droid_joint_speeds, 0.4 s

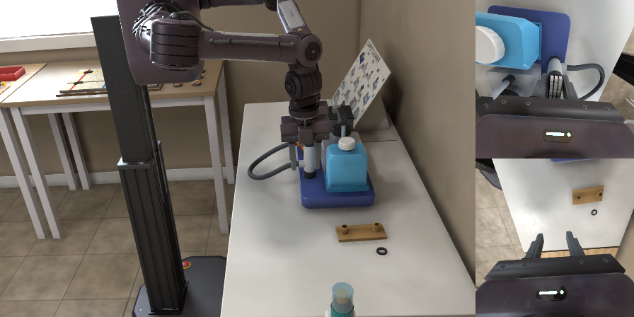R joints 123 72 -134 110 -75 5 35, 415 -374 266, 1 0 -100, 100 1 1, 46. L joints 90 -4 -114 77 -67 5 82, 443 -70 170, 0 0 -100, -100 -1 0, 29. Torso joints 871. Base. Camera 365 -1418 872, -9 87 -49, 99 6 -8

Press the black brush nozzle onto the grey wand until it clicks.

[0.01, 0.02, 0.00, 0.03, -0.01, -0.01, 0.01, 0.58, 0.06, 0.04, 0.05, 0.09, -0.05, 0.01, 0.04, 0.84, 0.000, 0.000, 0.000, 0.000]
